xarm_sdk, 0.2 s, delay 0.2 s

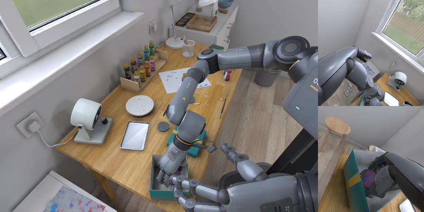R 573 -73 60, -1 0 -100, 91 42 -1, 54, tips 17 11 124, 27 82 125, 6 82 124, -14 42 56. L 574 74 410, 25 -84 -47, -95 -30 3, 96, tips 17 13 122, 29 -106 124, 6 -107 125, -18 -107 121. Camera 686 202 727, -18 -68 -71, -95 30 -4
right.set_servo_cartesian([573.0, -73.3, 60.2, -179.5, -0.1, 115.1])
right.set_gripper_position(481)
right.move_thumb(16.8, 10.8, 123.8)
right.move_index(26.7, 81.7, 124.7)
right.move_middle(5.6, 81.7, 124.3)
right.move_ring(-13.5, 42.3, 56.3)
left.set_servo_cartesian([574.3, 73.7, 410.3, 176.4, -61.7, -69.1])
left.set_gripper_position(850)
left.move_thumb(16.8, 12.6, 122.0)
left.move_index(29.1, -105.9, 123.5)
left.move_middle(5.6, -106.9, 124.6)
left.move_ring(-18.0, -107.0, 121.0)

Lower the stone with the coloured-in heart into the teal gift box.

right.set_servo_cartesian([573.2, -73.2, 23.7, -179.7, 0.0, 115.0])
right.set_gripper_position(352)
right.move_thumb(18.1, 31.3, 121.5)
right.move_index(25.8, 70.0, 123.7)
right.move_middle(5.6, 72.2, 122.5)
right.move_ring(-13.4, 42.3, 56.2)
left.set_servo_cartesian([574.0, 73.8, 410.4, 176.4, -61.7, -69.2])
